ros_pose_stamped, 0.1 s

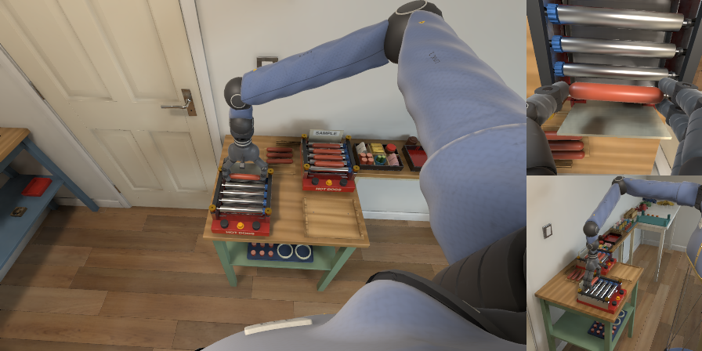R 720 -159 122, 0 1 -100, 39 92 1, 117, tips 0 -70 177, 15 68 178, -15 69 179. Base. Head -19 51. Camera 130 -30 864, 59 -20 -78, -33 -94 0
pose: {position: {x: 0.7204, y: -0.1587, z: 0.1216}, orientation: {x: 0.198, y: 0.980, z: 0.006, w: 0.001}}
gripper: {position: 0.1166}
thumb: {thumb_x: 0.0000, thumb_y: -0.0705, thumb_z: 0.1768}
index: {index_x: 0.0152, index_y: 0.0678, index_z: 0.1782}
middle: {middle_x: -0.0152, middle_y: 0.0695, middle_z: 0.1786}
base: {forward: 0.0000, left: 0.0000, turn_left: 0.000}
head: {pan: -0.333, tilt: 0.887}

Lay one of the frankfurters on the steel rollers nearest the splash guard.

pose: {position: {x: 0.7204, y: -0.1571, z: 0.1161}, orientation: {x: 0.198, y: 0.980, z: 0.019, w: 0.006}}
gripper: {position: 0.1021}
thumb: {thumb_x: 0.0000, thumb_y: -0.0645, thumb_z: 0.1774}
index: {index_x: 0.0152, index_y: 0.0626, index_z: 0.1789}
middle: {middle_x: -0.0152, middle_y: 0.0651, middle_z: 0.1793}
base: {forward: 0.0000, left: -0.0001, turn_left: 0.000}
